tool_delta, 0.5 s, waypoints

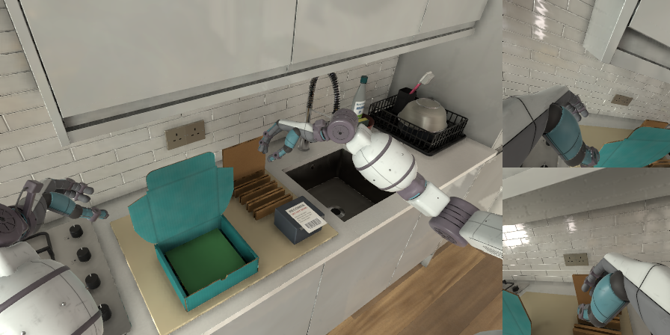R 67 611 893, -65 73 -22, -49 -19 85, 27, tips 22 34 153, 30 82 155, 6 82 155. L -363 538 565, 57 64 51, 66 0 -75, 70, tips 21 -13 154, 30 -103 155, 6 -104 155. Camera 837, 1 60 80, 100 -2 0

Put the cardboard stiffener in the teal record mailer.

R450605471499506503500t500500500i500500500m500501500 L500500500t500500500i500500500m500500500
